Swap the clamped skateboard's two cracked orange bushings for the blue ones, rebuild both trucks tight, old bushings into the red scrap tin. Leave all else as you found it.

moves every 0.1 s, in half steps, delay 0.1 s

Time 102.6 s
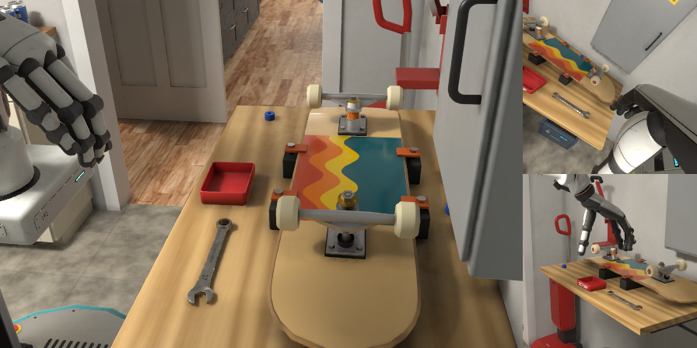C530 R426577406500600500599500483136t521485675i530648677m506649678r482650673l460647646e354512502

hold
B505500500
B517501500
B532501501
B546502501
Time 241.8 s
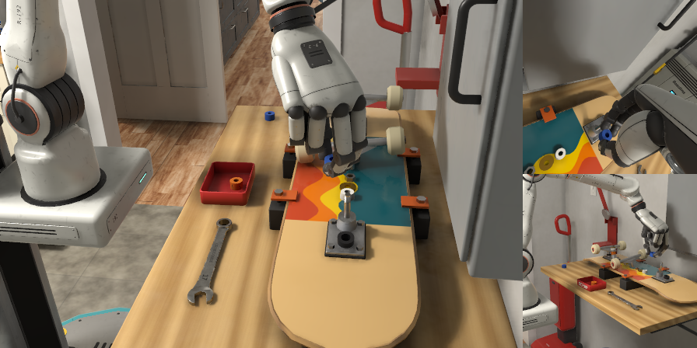C530 R525600428503599515546512412015t521547676i534584678m509583678r487558583l470558575e410514486

R516508456508468492500
R509532481504480494500r500502499l500501498
R502536499502492495500
hold
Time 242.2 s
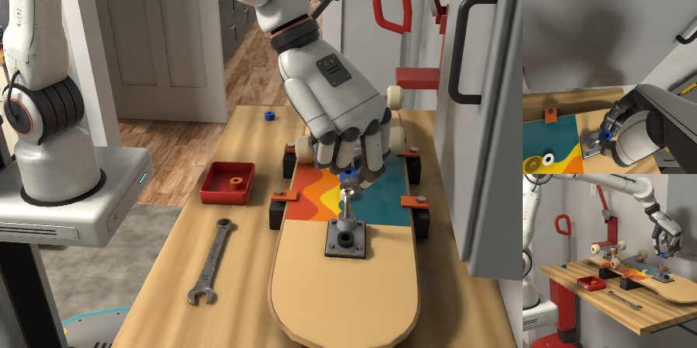C530 R528602420502598520564514424014t521547676i534584678m509583678r486559580l469559573e414515482

Rr499502499
hold
hold
hold
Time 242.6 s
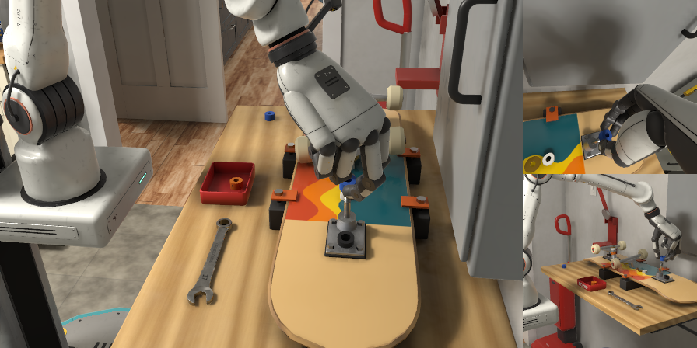C530 R528604421504598521564513425014t521547676i534584678m509583678r485561579l469560572e413515481

hold
R497500503
hold
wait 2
R500506500
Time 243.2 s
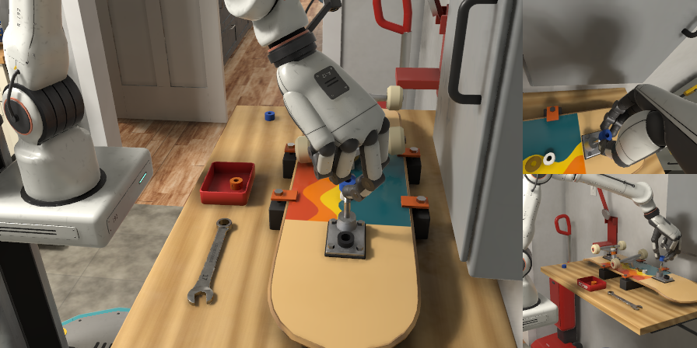C530 R528604421504598521564513425014t521547676i534584678m509583678r485561579l469560572e413515482

R500516500499500503500
R499522503
R500522504
R499530507t502509497i498494498
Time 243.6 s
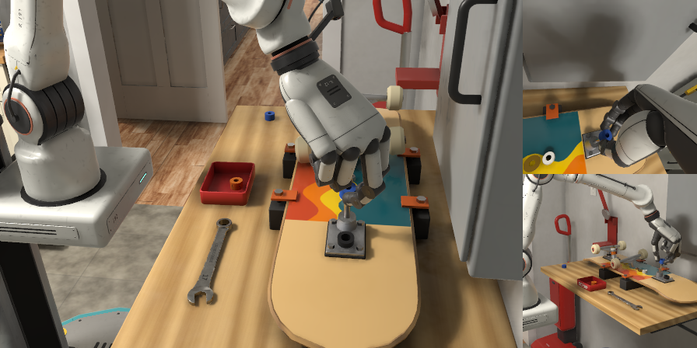C530 R528609421502598520564514425014t521547676i534584678m509583678r485561579l469560572e415516481

R500540509
R500544509
R500538509
R498522505
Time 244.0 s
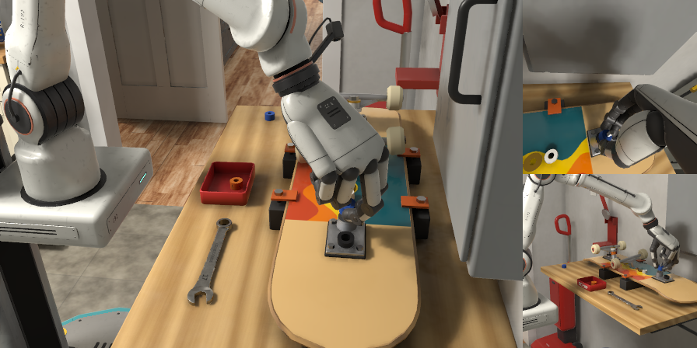C530 R528617423502598520564514425015t521547676i533584678m509583678r485561579l469560572e416516480

hold
hold
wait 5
R497496499
hold
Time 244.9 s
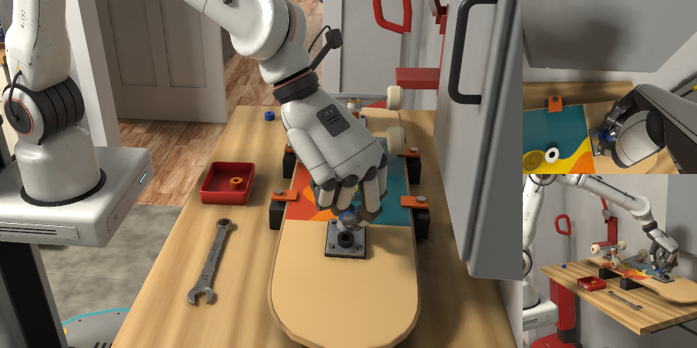C530 R528619423503598520564514425015t521547676i533584678m509583678r485561579l469560572e417516480

hold
hold
Rt501505499i500497499m500498499
Rt500501500i500500501m500499500
Rt500499500i500501500m500501500
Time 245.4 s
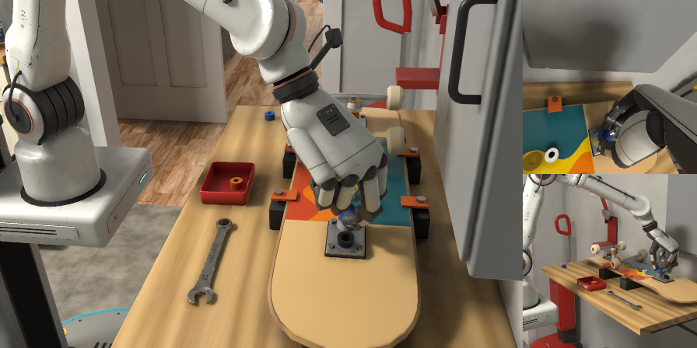C530 R528618423503598520564514425015t521547676i534584678m509583678r485561579l469560572e417516480

Rt500498500i499502500m500502500
Rt500498500m500503500
Rt500497500i500503500m500503500
Rt500497500i500503500m500503500
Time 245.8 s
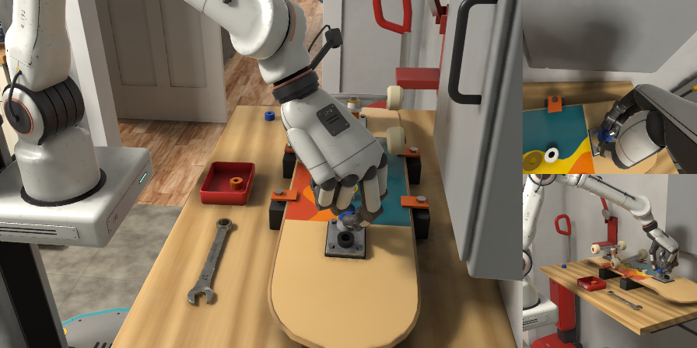C530 R528618423503598520564514425020t521544676i533586678m509586678r485561579l469560572e417516480

Rt500499500i500503500m500504500r500499502l500499502
Ri500502500m500504500
Ri500502500r501497508l501497507
R499488498t500499500r501498505l501496506
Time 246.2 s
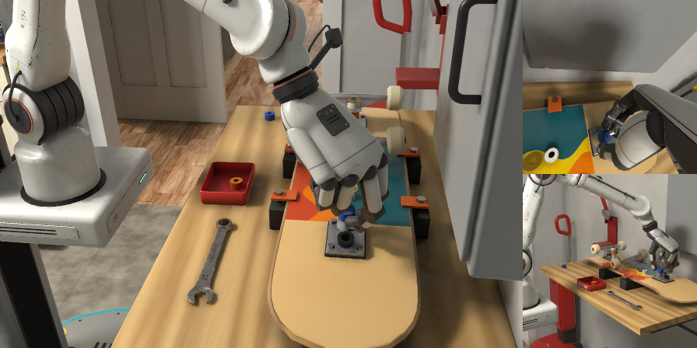C530 R528618423503598520564514425026t521543676i533590678m509590678r486560581l468559573e417516480

R498470494r500496506l501498507
R496450491r500498505l501500505
R495434489
R498438510497508499500r500500503l501500503
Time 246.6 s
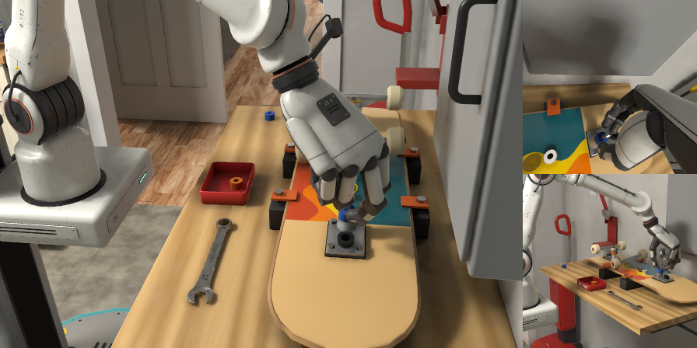C530 R528611422503598520564514425028t521542676i533591678m509591678r486556590l470556582e415516481

R498462546493524499500r500501502
R500484576489534500500r500501502
R504492585488538498500
R505496587488538497500
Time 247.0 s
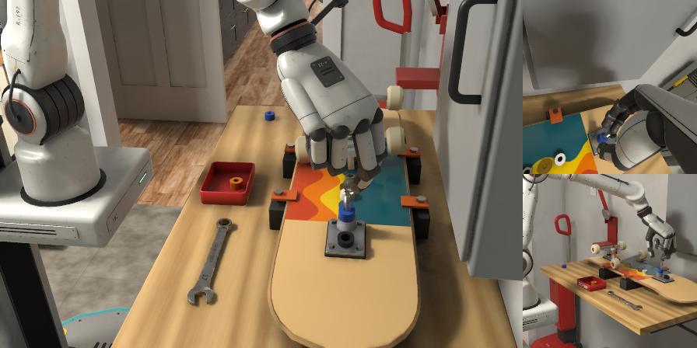C530 R528603432507599514549508413028t521542676i533591678m509591678r486557593l470556585e409514488

R504498594488540498500
R506496604487546499500
R509496616484552498500
R509498622484552498500
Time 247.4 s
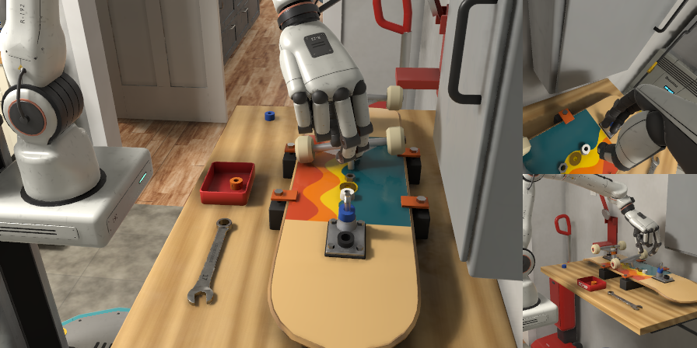C530 R530603448512599503523500403028t521542676i533591678m509591678r486557593l470556585e410513492

R508504619486550497500
R510520603491540500500
R509536587494528501500
R507542562498514501500
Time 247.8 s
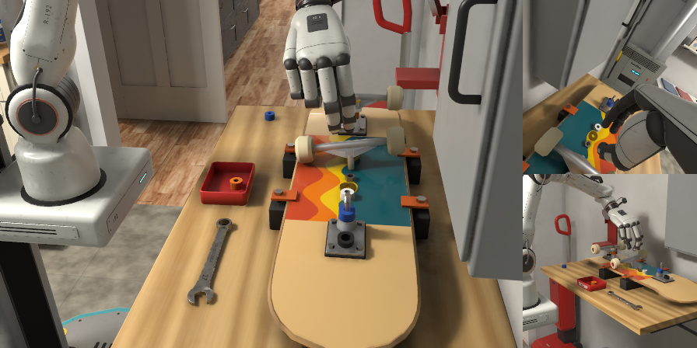C530 R532604474514598486484488402028t521542676i533591678m509591678r486557593l470556585e427519501

R502536536
R498520516503500501500
hold
hold
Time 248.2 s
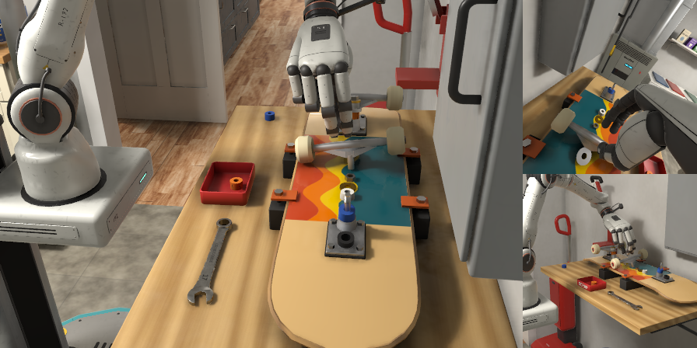C530 R533610481513598484481487403028t521542676i533591678m509591678r486557593l470556585e430521503

hold
hold
hold
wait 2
R498512496
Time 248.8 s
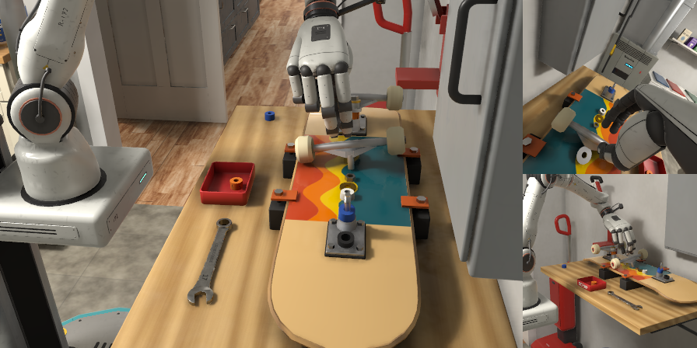C530 R533610481513598485481487403028t521542676i533591678m509591678r486557593l470556585e430521503

R499524494
R501534493
R503536492
R502532495
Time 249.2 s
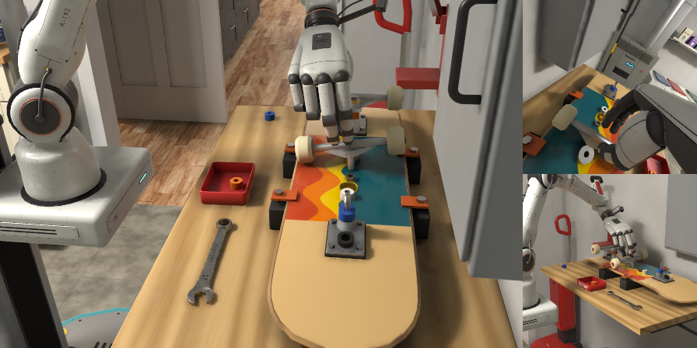C530 R534616480512598485481487403028t521542676i533591678m509591678r486557593l470556585e433522503

R500520496
R498508496
hold
R497498499
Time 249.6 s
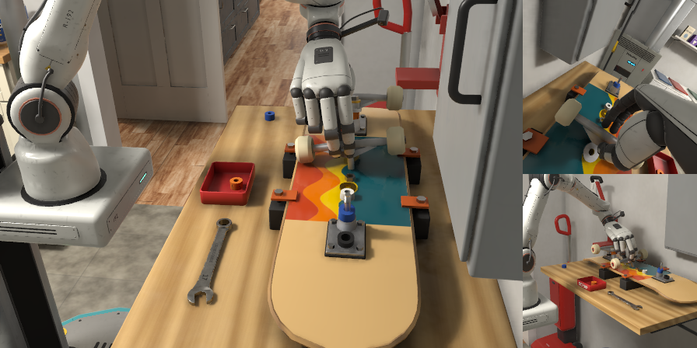C530 R535620480512598485481487403028t521542676i533591678m509591678r486557593l470556585e434523503

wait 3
Rt501505500i500495500m500495500
Rt501510500
Ri500494500m500495500
Rt500498500i500500499m500495500
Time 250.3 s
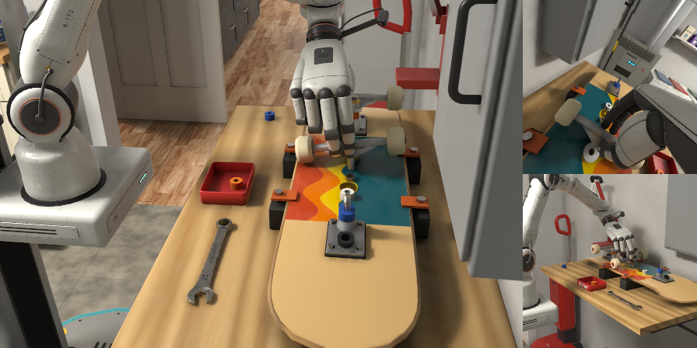C530 R534620480513598485481487403019t521547677i534588679m509587678r486557593l470556585e434523503

Rt500501499i500497499m500499500
Rt501511497i499493498m500496498r499500499l500500498
Rt502522493i499490497m500493496r499500496l500500496
Rt503528491i498488496m499490495r500500496l501500496
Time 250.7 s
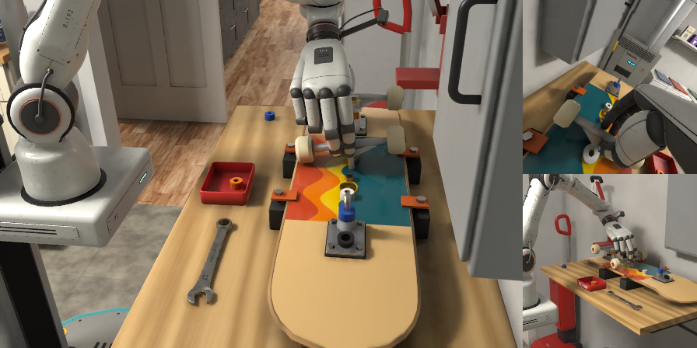C530 R534620480512598485481487403017t521547677i534586678m509584678r486557593l470556584e434523503

R497490499t503526491r500500496l501501496
R497474499t504525492r500501496l501501496
R496456491i498488496r500501496
R497438477504500500500t502522493m500489495r500501496l500501497
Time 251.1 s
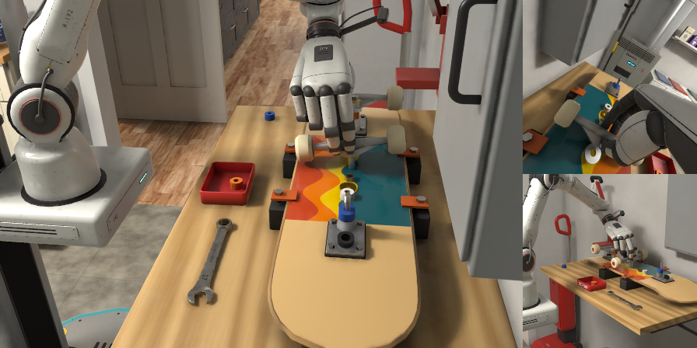C530 R534617480512598485481487403012t522551676i533584677m508585677r486557587l470557578e433522503

R492434451509500500500r500501496l500501497
R487450419515500500500
R482468399520498500500t502522492r499501497l500501497
R482472392520498502500
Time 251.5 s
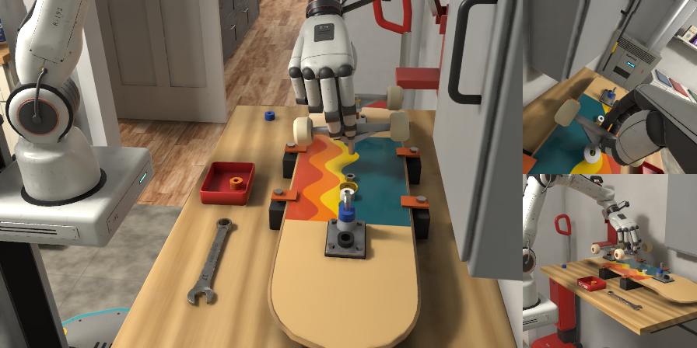C530 R533607470512599491481493402012t522551676i533584677m509585677r486558583l470558575e427519498

R482472392519498503500r500502498l500501498
R482472392518500501500
R483474396517500499500
R483474396517500499500i498490497r499502499
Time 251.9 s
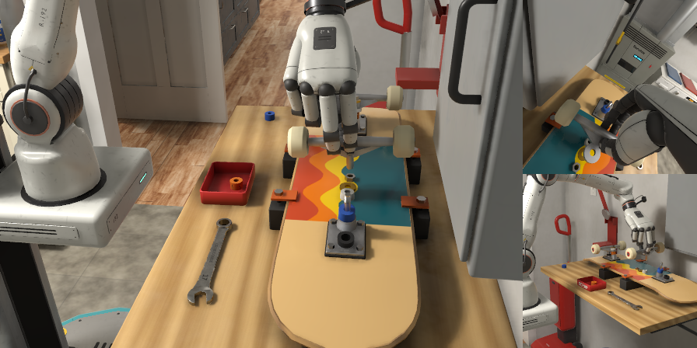C530 R529602448509599507482509402012t522551676i533584677m509585677r486560580l469559573e423517490

R483476394518500501500
R482478397516498502500
R482488403513498499500
R485504415506500499500
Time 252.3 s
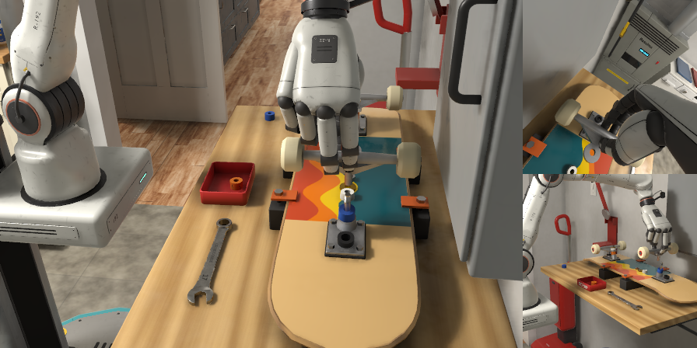C530 R525598423508597523483524404012t522551676i533585678m509585677r486561580l469559572e426519480

R488522438502502499500
R492534462
R494528481
hold
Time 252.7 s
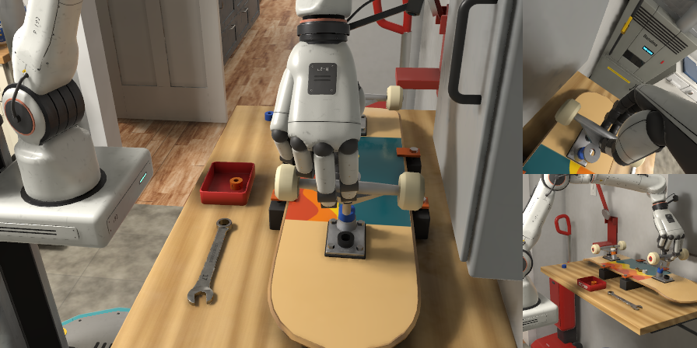C530 R524602412508596526483527405012t522551676i533585678m509585677r485561580l469559572e428521476

hold
R499496503
hold
hold
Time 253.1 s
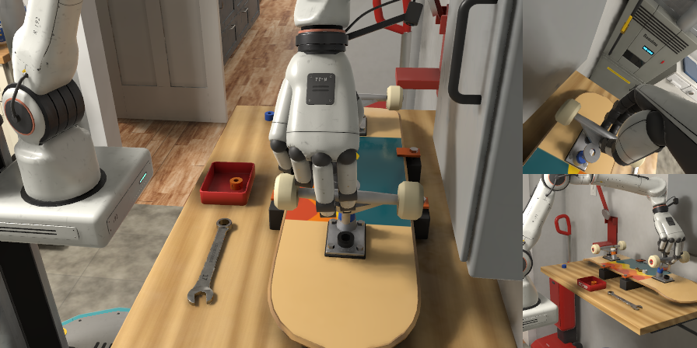C530 R523604411508596525483526405012t522551676i533585678m509585677r485561580l469559572e428521476

hold
R499496503
Rt501521493m499488495
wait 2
R498506505497498499500
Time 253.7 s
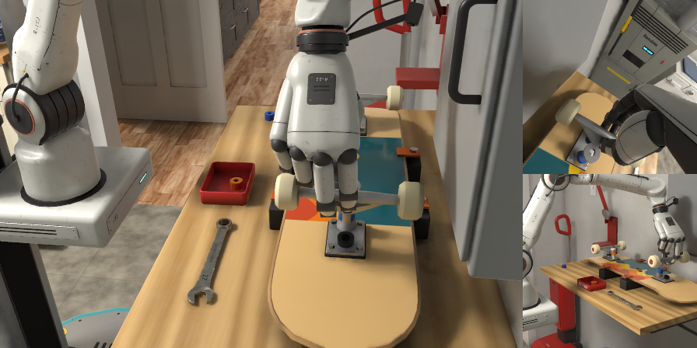C530 R524604411508597525483526405012t522551676i533585678m509584677r485561580l469559572e428521476

R498516510495498498500
R497518508
R498514505497500499500
R497516503
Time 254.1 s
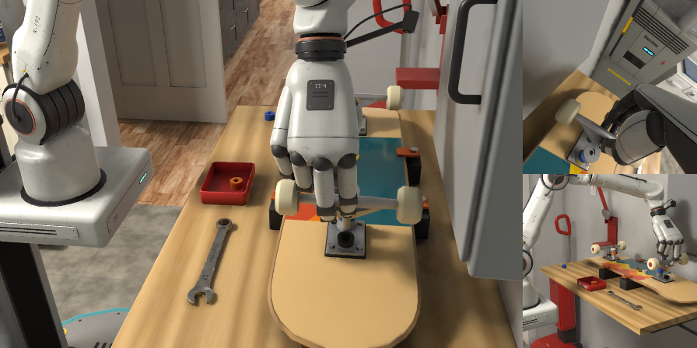C530 R524607412509597523484524404012t522551676i533585678m509584677r485561580l469559572e427521477

R498520505
R498520505
R498514505t500521492
R497504503
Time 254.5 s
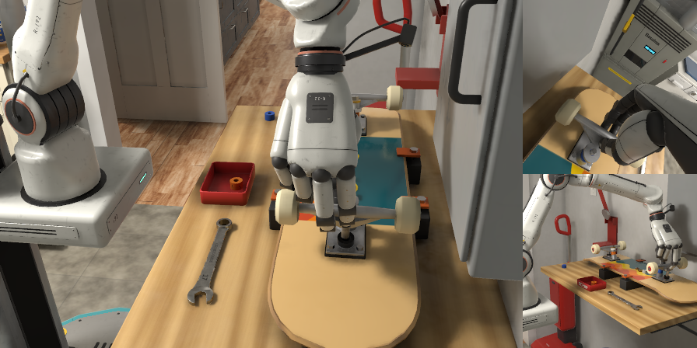C530 R524613413509597522484523404012t522551676i533585678m509584677r485561580l469559572e428521477

R498498501
hold
hold
R498502501500502500500
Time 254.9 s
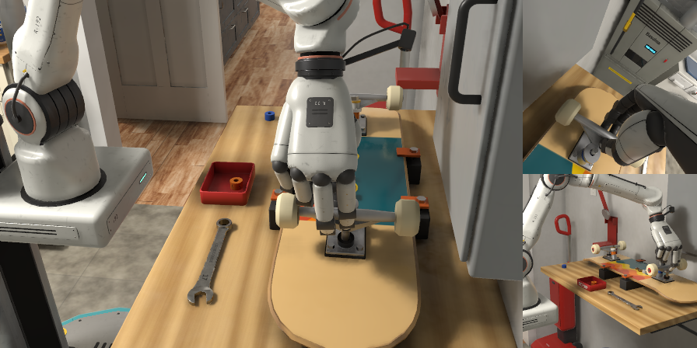C530 R524613413509597522484523404012t522551676i533585678m509585677r485561580l469559572e428521477

R499506503
hold
R498498501
hold
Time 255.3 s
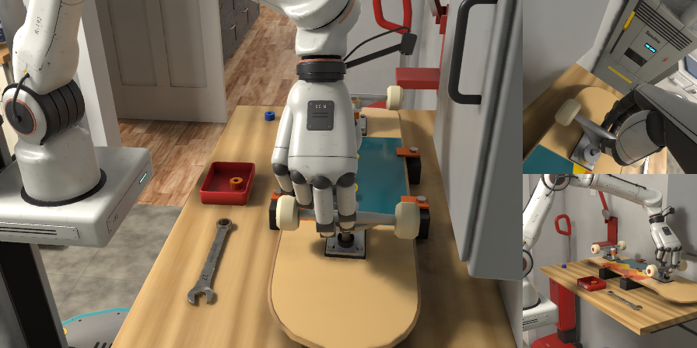C530 R524615414509597522483523404012t522551676i533585678m509584677r485561580l469559572e428521477

hold
R498498501t500511497i500495499m500494498
Rt501500500i500500501m500499500
Rt500499500i500501500m500501500
Rt500499500i499502500m500502500
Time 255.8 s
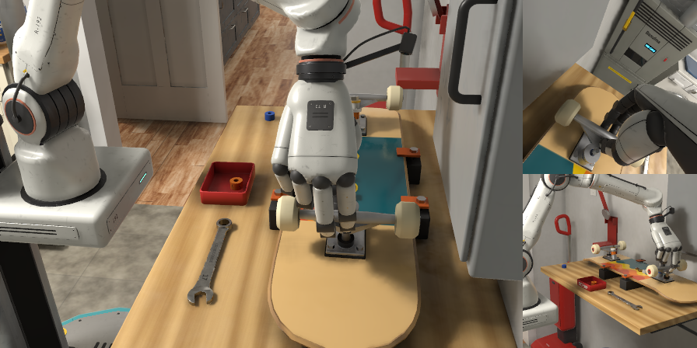C530 R524614414509597522483523404015t522549676i533585679m509585678r485561580l469559572e428521477

Rt500499499i500502499m500502499
Rt500498500i500503500m500503500
Rt500497500i500503500m500503500
Ri500501500m500502500
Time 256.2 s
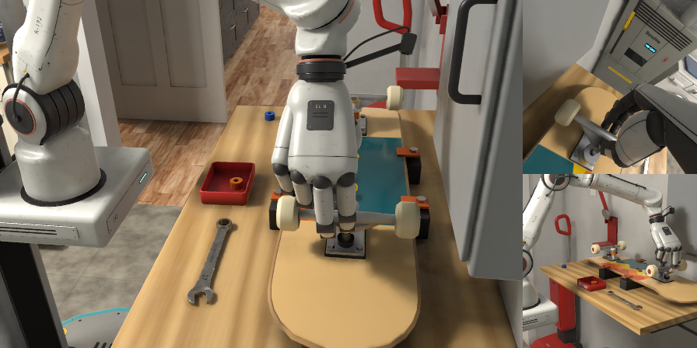C530 R524615414509597522483523404019t522548676i533588678m509588677r485561580l469559572e428521477

hold
Rt500498500r500500501l500500501
R497486499
R496466495r501500500
R496444500r501499500l500499501
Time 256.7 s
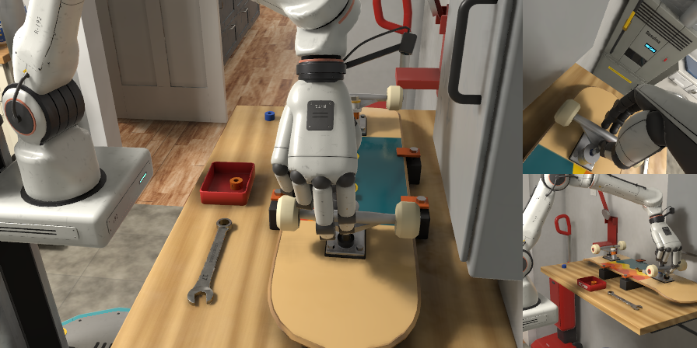C530 R524613413509597522483523404023t521545676i533589678m509590677r486561580l468559573e428521477

R498434516t500499500i500501500r501497504l501498505
R503438527r499498504l500500505
R503448527r499498509l501498506
R502466519i501501500l500500504
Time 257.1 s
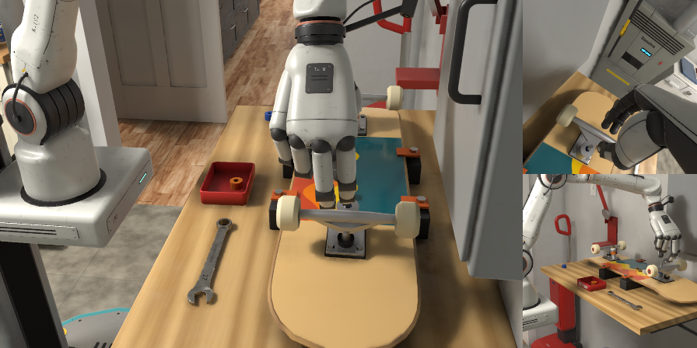C530 R524600417509597522483523404024t521544676i533590678m509590677r486558584l468558578e425519479

R500482509t500499500r500499506
Rm500501500r500500503l501500502
Rr500500503
hold
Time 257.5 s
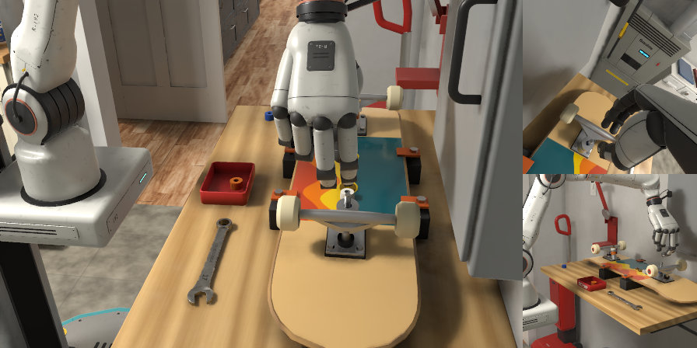C530 R524597418509597522483523404026t521543676i534590678m509590677r486557592l469557582e425519480

Rt500498501i500503501m500499500l500500501
Rt500486503i499517504m499490494
Rt500468504i497537504m498474467
Rt500452500i493546499m499473444l501499501
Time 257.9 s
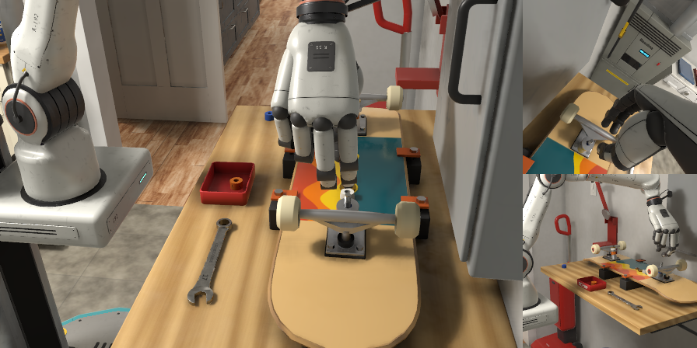C530 R524597418509597522483523404032t521538678i534597680m509587676r486557593l469557583e425519480

Rt501462497i491537494m500486443
Rt501474495i492520494m501498470
Rt500489497i494508497m502499489l501499501
Ri497505498m501501494
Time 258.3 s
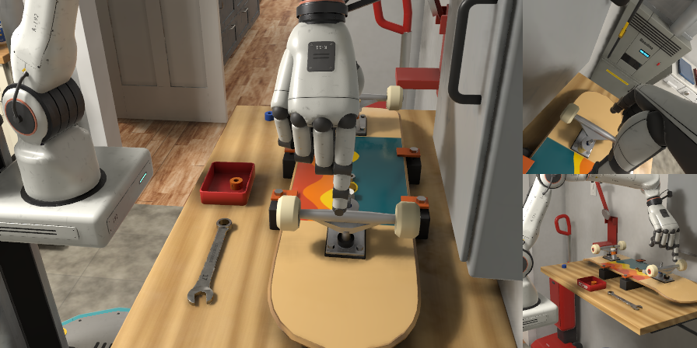C530 R524597418509597522483523404092t522489677i524644678m508561611r486557594l470556584e425519480

hold
R501500508498488501500t500506501i500493501m500501497
R504504520495468498500t500512501i500488501
R506508530492454497500t500515501i500489500
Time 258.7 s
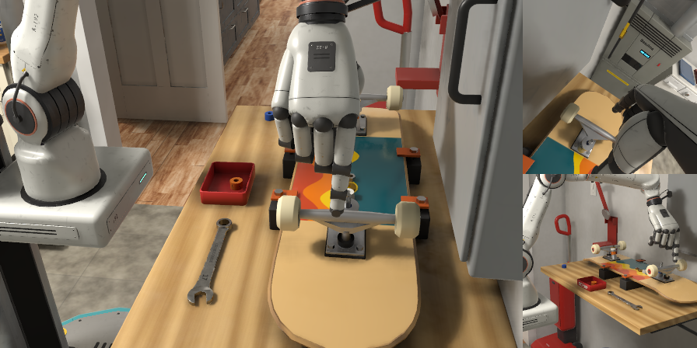C530 R525597419507597522490522403091t522489676i521640679m509562605r486557594l470555585e423518481

R505506533491450495500t500512500i500493499
R508506534493448494500t500512500i500492499
R508506534493448494500t500512500i500488500
R507508532491450495500t500512500i500488500
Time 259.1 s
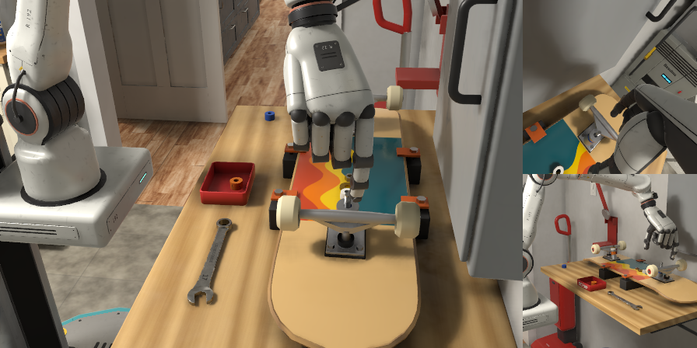C530 R527599426502598518527517405067t522506677i522627678m509562605r486557594l470555585e416516484

R505508533491450495500t500511500i500487499
R506508534493448494500t500509498i500488493
R508506534493448494500t500509493i500488485
R507506532493448494500t500510485i502489481
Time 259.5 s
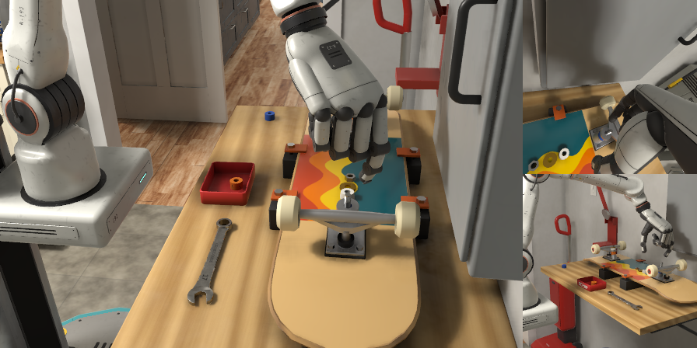C530 R529602433498599512561510422044t522520675i522609673m509562605r486557594l470555585e411514487

R505506533493448494500t500507485i502490486
R506510534495448493500t500503491i501496494
R507514536495446493500t501506492i500498499
R507522536493446494500i500497500
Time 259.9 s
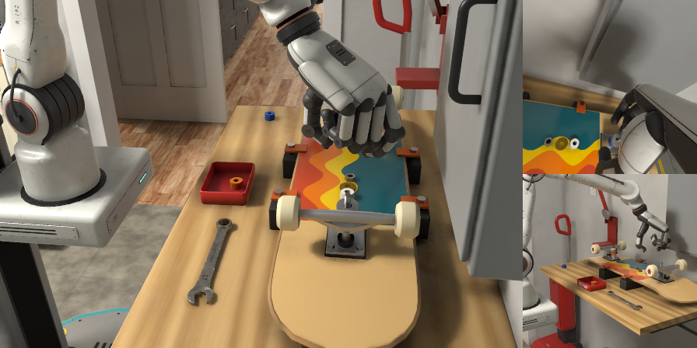C530 R531604440498600505587505451029t522529660i524598656m509562605r486557594l470555585e408513487

R507532536493450494500
R507546532496462495500t501502499
R504560524500480496500i500499500
R503560516501494497500t501503500
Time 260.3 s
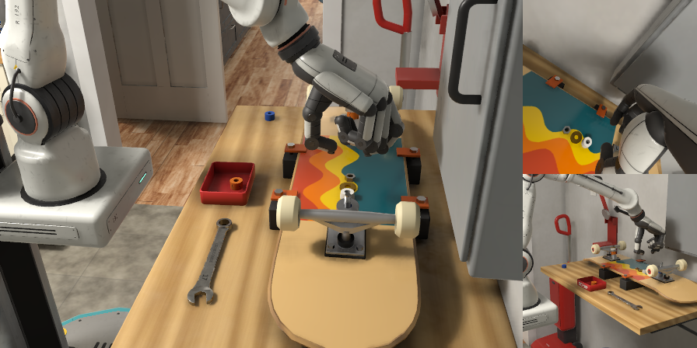C530 R533612447499600499598501481022t523535655i524596656m509562605r486557594l470555585e410514487

R500552511t500503499i500498499l500500499
R499536507502500499500t500502500i500499500l500501500
Rt500502499i500498499
Rt501505499i501495499m500500496r500500496l500501497
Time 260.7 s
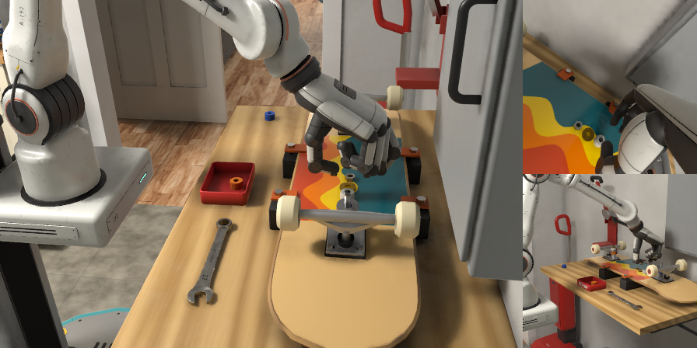C530 R533622449500600500598500483019t524538654i524595656m509562605r486557594l470555584e413515486

Rt500501500i500501500m500500501r500500501l500499500
Rt500499501i500502501m500500501r500500501
R498506501
R496518500
